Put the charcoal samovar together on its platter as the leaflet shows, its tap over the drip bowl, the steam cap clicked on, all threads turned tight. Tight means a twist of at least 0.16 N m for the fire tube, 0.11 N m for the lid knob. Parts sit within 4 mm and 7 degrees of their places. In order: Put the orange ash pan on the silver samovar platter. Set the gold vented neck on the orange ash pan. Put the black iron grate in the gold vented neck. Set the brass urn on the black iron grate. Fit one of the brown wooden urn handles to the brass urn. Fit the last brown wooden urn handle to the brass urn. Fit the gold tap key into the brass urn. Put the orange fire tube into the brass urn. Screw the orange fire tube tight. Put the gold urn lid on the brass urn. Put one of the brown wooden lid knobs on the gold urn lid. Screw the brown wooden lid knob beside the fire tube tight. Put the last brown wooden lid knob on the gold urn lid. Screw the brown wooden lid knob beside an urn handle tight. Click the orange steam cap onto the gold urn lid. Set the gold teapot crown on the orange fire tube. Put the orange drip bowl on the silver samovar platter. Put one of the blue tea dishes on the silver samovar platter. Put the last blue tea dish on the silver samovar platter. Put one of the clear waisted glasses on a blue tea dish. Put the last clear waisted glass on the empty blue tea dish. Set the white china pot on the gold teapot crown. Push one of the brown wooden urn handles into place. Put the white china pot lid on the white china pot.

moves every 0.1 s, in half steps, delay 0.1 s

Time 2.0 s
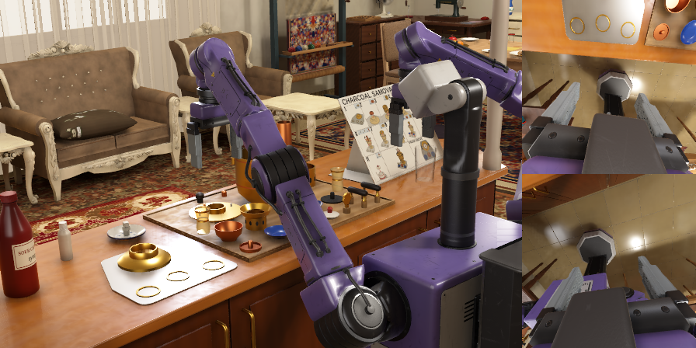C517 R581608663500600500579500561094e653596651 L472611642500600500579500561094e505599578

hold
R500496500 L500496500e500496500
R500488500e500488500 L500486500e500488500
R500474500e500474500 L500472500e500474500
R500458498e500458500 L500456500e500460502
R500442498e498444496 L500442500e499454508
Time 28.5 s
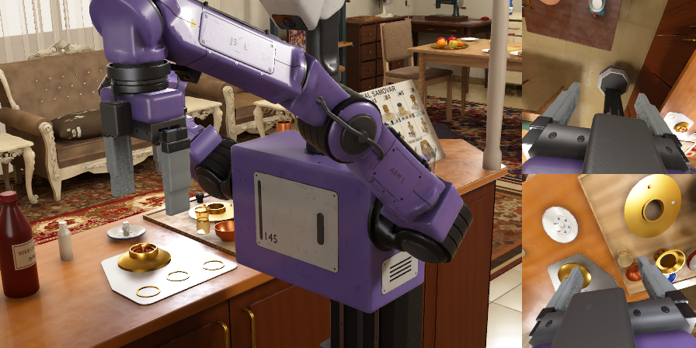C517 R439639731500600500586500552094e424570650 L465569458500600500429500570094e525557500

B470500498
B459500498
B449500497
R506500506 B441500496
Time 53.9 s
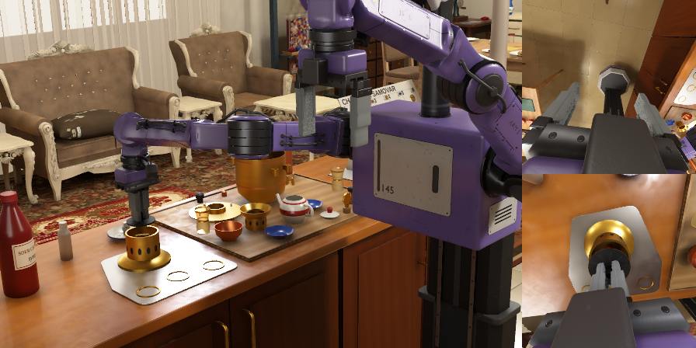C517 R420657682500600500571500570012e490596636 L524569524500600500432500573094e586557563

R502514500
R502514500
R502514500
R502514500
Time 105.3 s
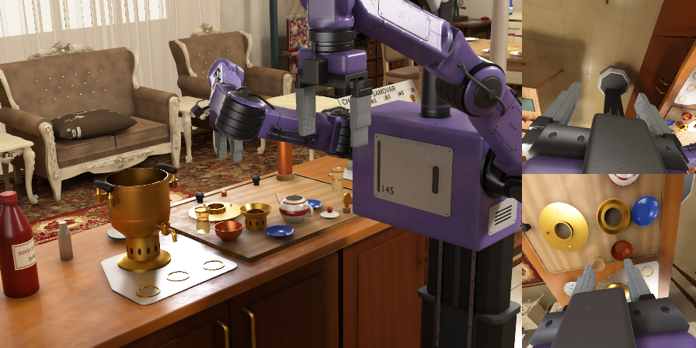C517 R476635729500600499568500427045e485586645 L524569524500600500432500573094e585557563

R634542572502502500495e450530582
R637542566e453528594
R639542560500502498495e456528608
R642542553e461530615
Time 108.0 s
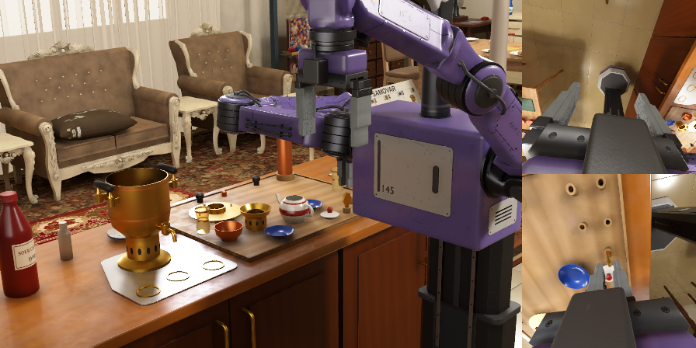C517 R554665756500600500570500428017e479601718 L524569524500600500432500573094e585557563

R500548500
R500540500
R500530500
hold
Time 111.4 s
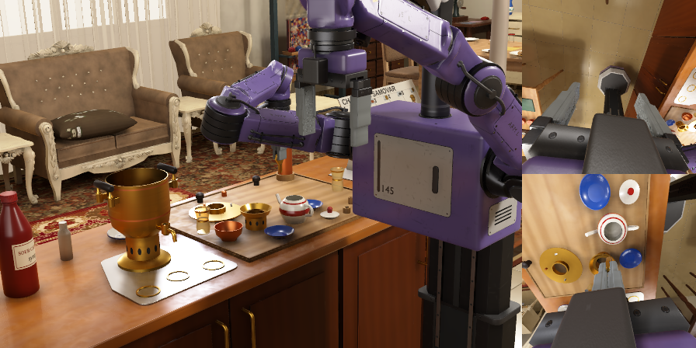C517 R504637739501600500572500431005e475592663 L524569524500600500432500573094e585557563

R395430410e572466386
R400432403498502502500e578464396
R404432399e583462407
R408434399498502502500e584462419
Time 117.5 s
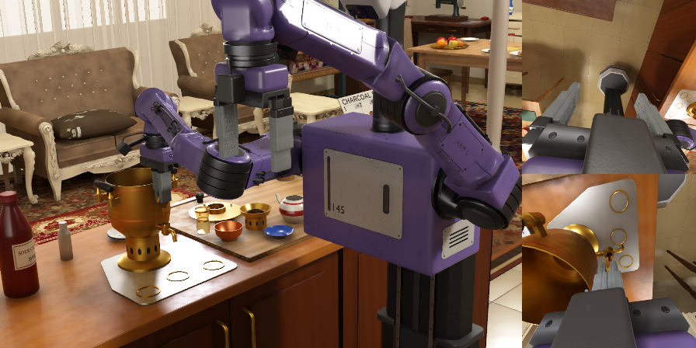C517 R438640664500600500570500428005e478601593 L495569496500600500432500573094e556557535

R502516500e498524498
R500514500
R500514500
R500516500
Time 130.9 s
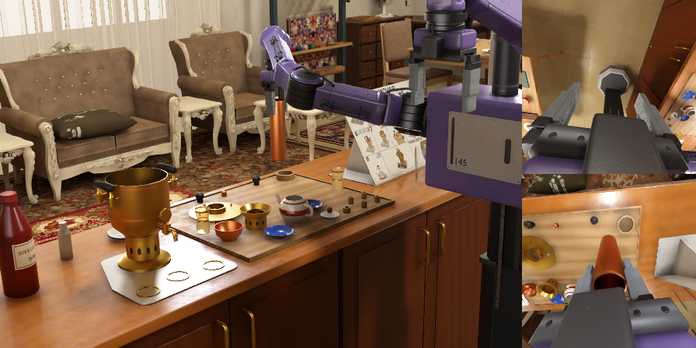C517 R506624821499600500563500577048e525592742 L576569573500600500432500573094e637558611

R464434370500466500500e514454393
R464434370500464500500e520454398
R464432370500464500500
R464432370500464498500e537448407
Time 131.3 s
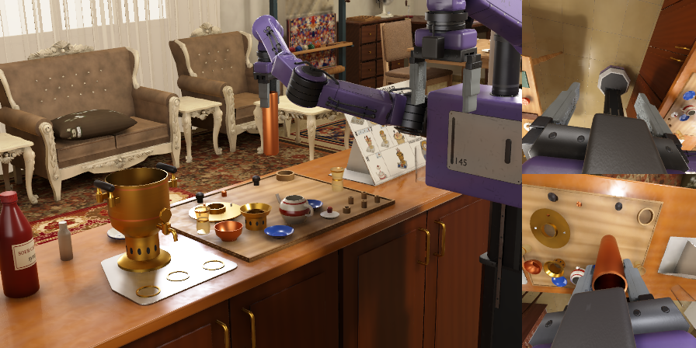C517 R500614801499600500548500588048e526586726 L576569573500600500432500573094e637558612

R464432370500466500500
R464432370500466500500
R464432370500466500500
R464432370500466500500
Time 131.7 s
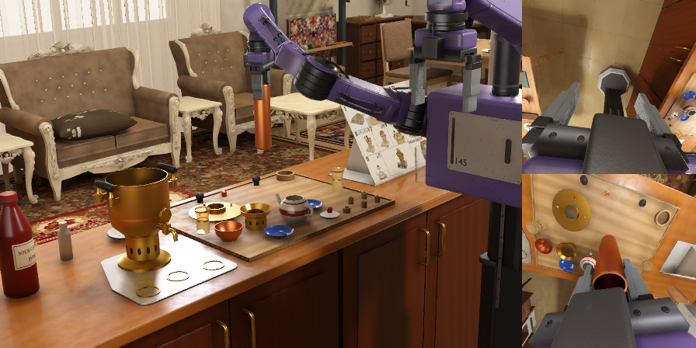C517 R495604782500600500531500595048e531579712 L576569573500600500432500573094e637558612

R464432370500466500500
R464432370500466500500
R464434374500466500500e560442469
R467438382500468500500
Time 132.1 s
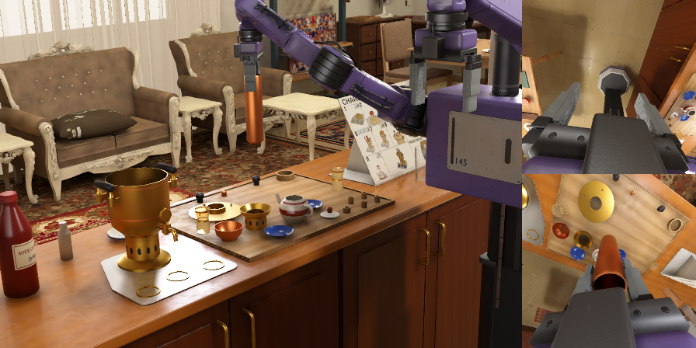C517 R489594762500600500514500599048e540571703 L576569573500600500432500573094e637558612

R472448400498472500500
R478458421498478500500
R486470445498486500500
R489478465500490502500
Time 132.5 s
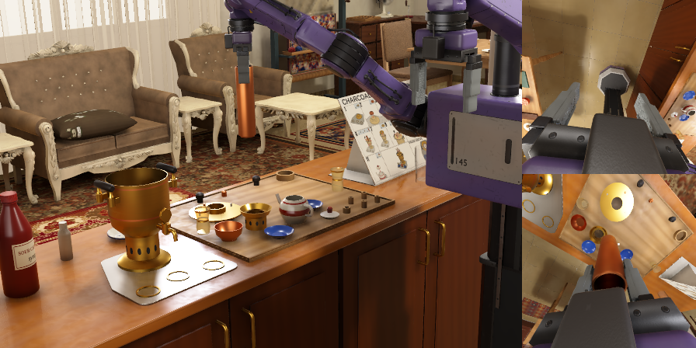C517 R484585745501600500498500600048e547564701 L576569572500600500432500573094e637558611

R494488480
hold
hold
hold
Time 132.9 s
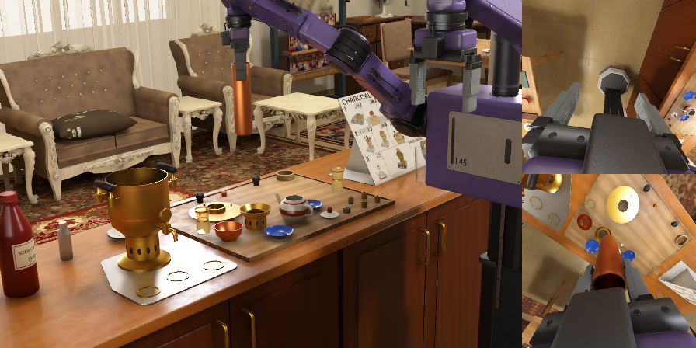C517 R483583741500600500494500600048e549562701 L576569573500600500432500573094e637558611

R502496500
hold
B502500500
B510500500
B521500500
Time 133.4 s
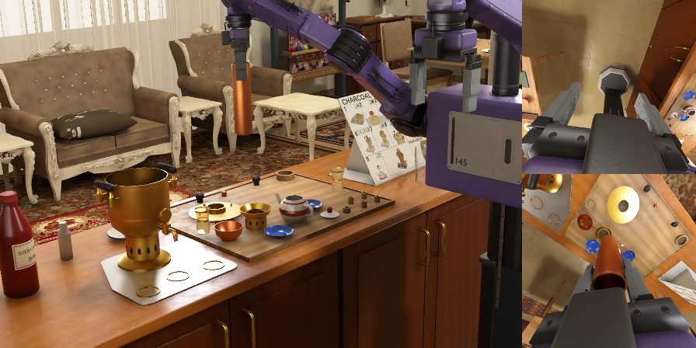C517 R483583741500600500494500600048e549562700 L576569573500600500432500573094e637558611

B533500501
B543500501
B552500501
B560500501
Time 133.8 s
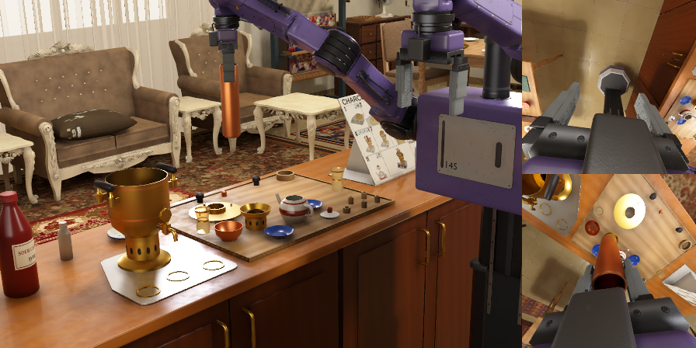C517 R473583731499600500494500600048e540562693 L567569563500600500432500573094e629558604

B566500501
B570500501
B572500501
B572500502
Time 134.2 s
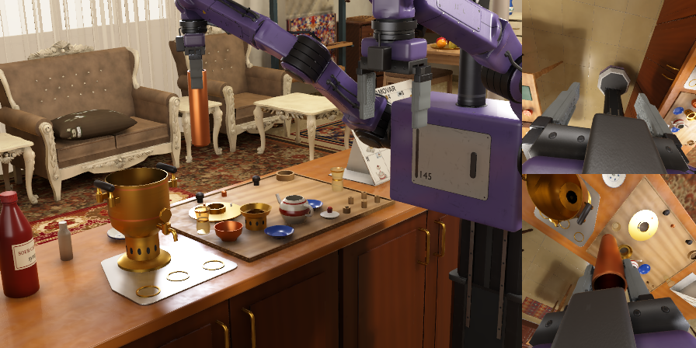C517 R454583713500600500493500600048e522562675 L548569545500600500431500573094e611558586

B570500502
R502498500 B565500502
B559500501
B551500501
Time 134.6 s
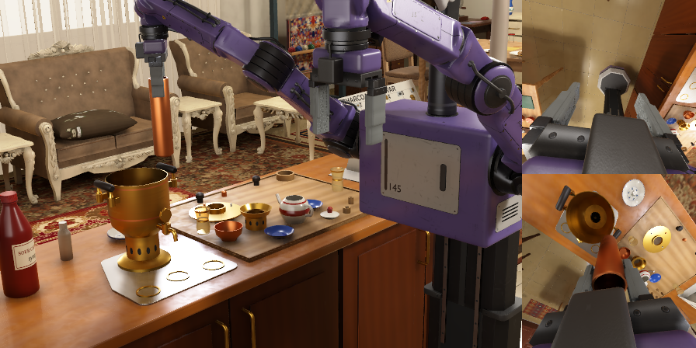C517 R433583693500600500493500600048e502562656 L528570525500600500431500572094e591558567

B542500500
B532500500
B521500500
hold
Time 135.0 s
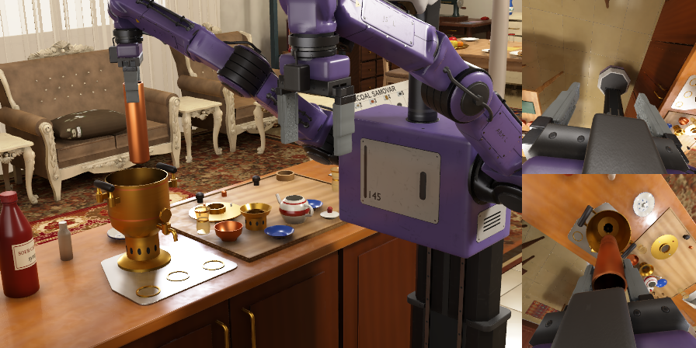C517 R422583681500600500493500600048e489562643 L516570514500600500431500572094e578558555

hold
hold
hold
hold
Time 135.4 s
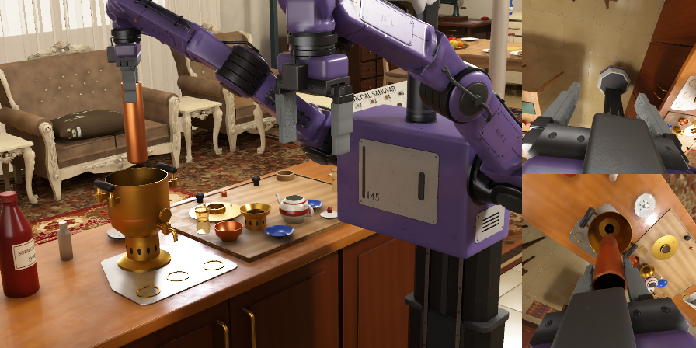C517 R422583682500600500493500600048e487562642 L517569514500600500431500572094e577558553

hold
R488496499
R484496505500502500500
R487502509
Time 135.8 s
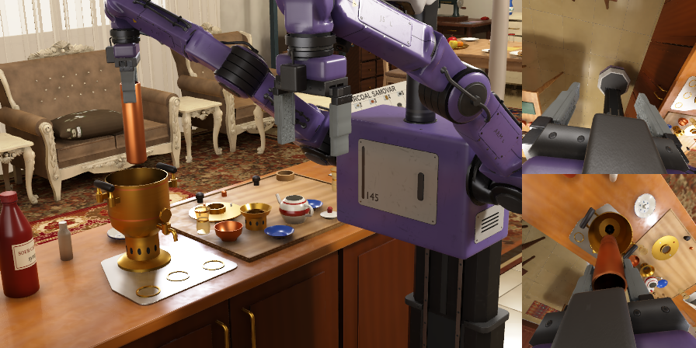C517 R421583681500600500493500600048e487562642 L516570514500600500431500572094e577558553

R490514507
R494522502
R498520498
R500512498
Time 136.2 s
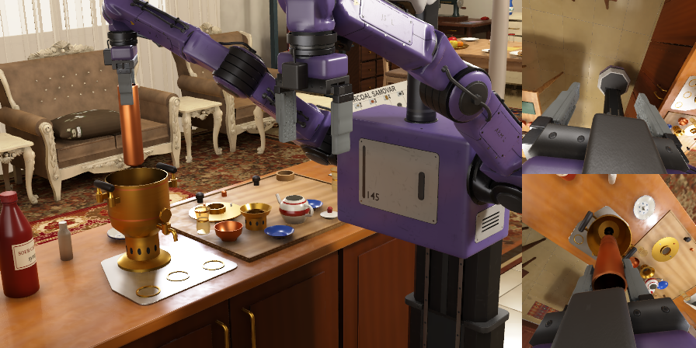C517 R419585682500600500494500600048e486563643 L516569514500600500431500572094e577558553

hold
hold
hold
hold
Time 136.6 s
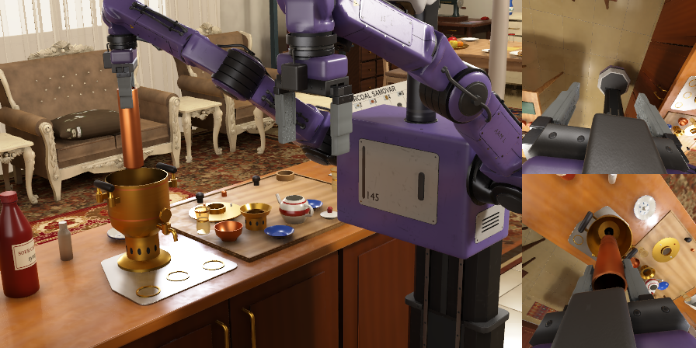C517 R419586682500600500494500600048e485564642 L516569514500600500431500572094e577558553

hold
hold
R502498498
hold
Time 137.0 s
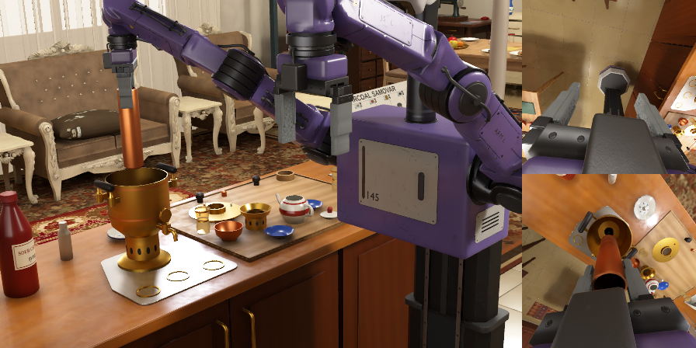C517 R419586682500600500494500600048e485564642 L516569514500600500431500572094e577558553

hold
hold
hold
R504512500
R506530504
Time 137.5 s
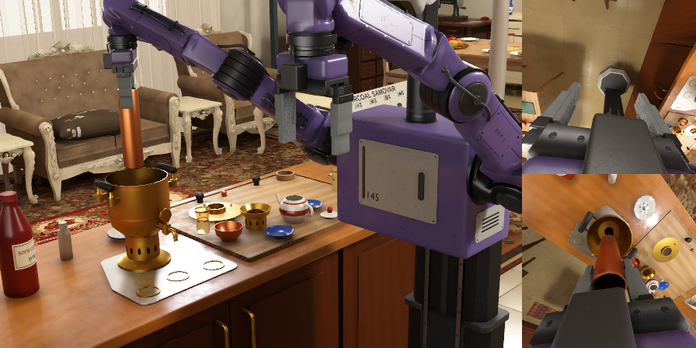C517 R419587682500600500494500600048e486564642 L516569514500600500431500572094e577558553

R506556504e488540469
R504574504e483552461
R502592502e481564457
R500604500e483568457
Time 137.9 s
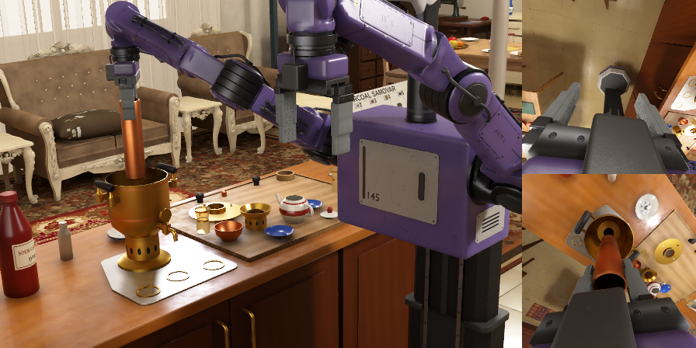C517 R419595683499600500494500600048e484568638 L516569514500600500431500572094e576558553

R502610500e483572461
R504608500e487570465
R504592502e490560473
R504574500e492548481
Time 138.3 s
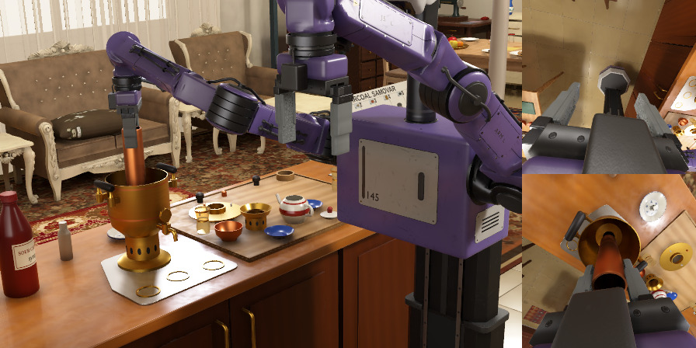C517 R419612682500600500494500600048e482579632 L516569514500600500431500572094e577558553

R502552502
R502536500
hold
hold
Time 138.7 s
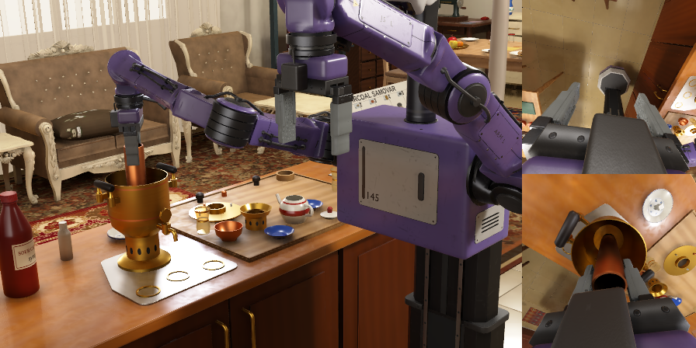C517 R419621683500600500494500600048e481586629 L516569514500600500431500572094e576558553

R502500500
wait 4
R500502500
R500506502
R500510502
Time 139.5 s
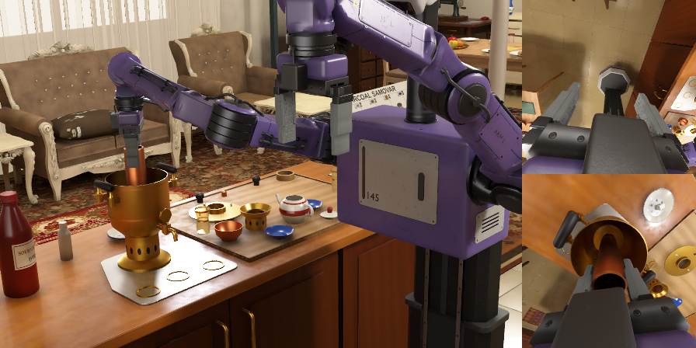C517 R419622683500600500494500600048e481587628 L516569514500600500431500572094e576558553

R502512502
R502512500
R502512500
R502512500
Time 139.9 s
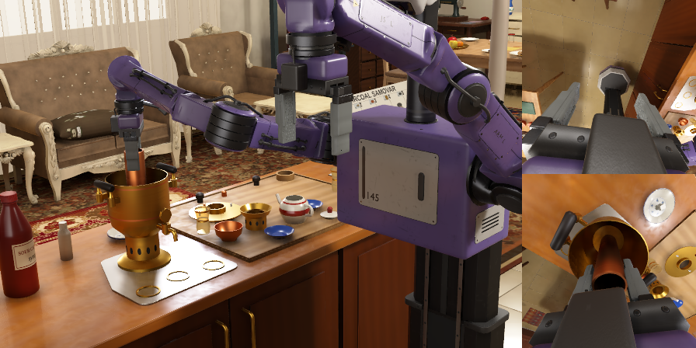C517 R419624683500600500494500600048e481588628 L516569514500600500431500572094e576558553

R502512500
R502512500
R500510500502500500500
R500510500
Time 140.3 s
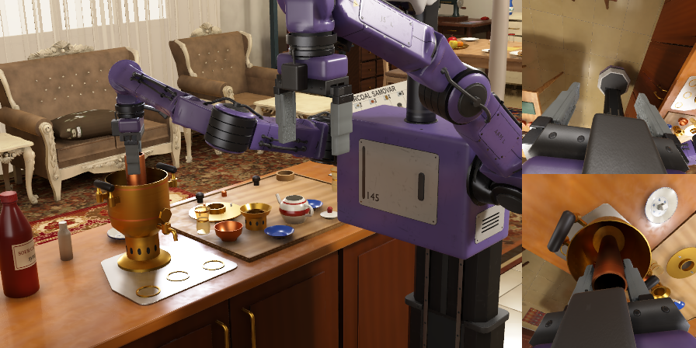C517 R419626683500600500494500600048e481589628 L516569514500600500431500572094e576558553

R500514502
R500500502
hold
hold
